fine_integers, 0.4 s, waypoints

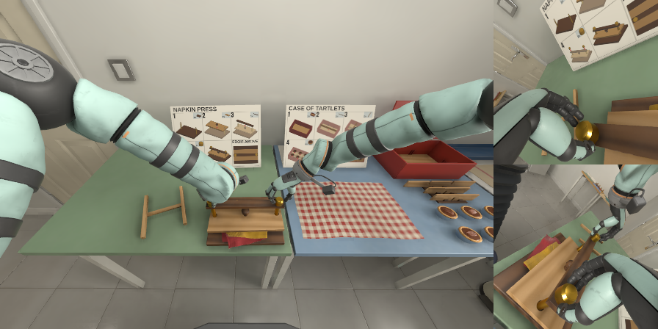R 477 -106 127, 1 0 -100, -1 100 0, 28, tips 13 18 104, 20 59 105, 5 59 105. L 473 124 125, 0 0 -100, -70 -71 0, 30, tips 12 -17 104, 20 -60 105, 5 -59 105. Base. Head 0 34. Camera 151 1 572, 74 0 -67, 0 -100 0
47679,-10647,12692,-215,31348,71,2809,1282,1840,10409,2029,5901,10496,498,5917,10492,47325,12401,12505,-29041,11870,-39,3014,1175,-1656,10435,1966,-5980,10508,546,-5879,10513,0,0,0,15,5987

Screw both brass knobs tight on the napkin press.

47715,-11093,12620,-6680,30733,48,2399,1288,2332,10513,1940,5934,10517,495,5949,10499,47378,12158,12477,-30922,5587,-102,2566,1306,-1554,10423,1965,-5362,10509,546,-5104,10517,0,0,-1,12,5957
